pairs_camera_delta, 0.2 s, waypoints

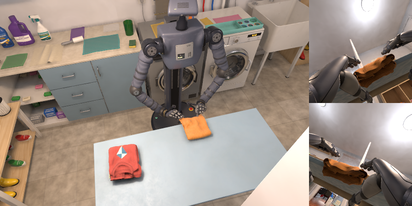R 198 126 1551, 62 63 -46, 1 -59 -80, 96, tips 15 -11 123, 21 101 126, 4 105 126, -13 105 122, -28 104 103. L 323 100 1564, -20 81 -55, 8 58 81, 96, tips 14 11 123, 21 -104 125, 3 -105 125, -13 -106 122, -28 -104 103. Base. Camera 1237, -6 -66 -75

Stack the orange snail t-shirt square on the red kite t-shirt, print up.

R: position x=+3 y=+9 z=-8 rotation rx=-0.2 ry=+0.4 rz=-0.3 thumb thumb_x=+0 thumb_y=+1 thumb_z=+0 index index_x=+0 index_y=+3 index_z=-1 middle middle_x=+0 middle_y=-1 middle_z=+0 ring ring_x=+0 ring_y=-1 ring_z=+0 little little_x=+0 little_y=-1 little_z=+0 | L: position x=+3 y=+9 z=-8 rotation rx=-0.4 ry=-0.1 rz=+0.1 grip=-1 thumb thumb_x=+0 thumb_y=-1 thumb_z=+0 index index_x=+0 index_y=-1 index_z=+0 middle middle_x=+0 middle_y=+0 middle_z=+0 little little_x=+0 little_y=+0 little_z=+0 | base forward=+0 left=+0 turn_left=+0.0
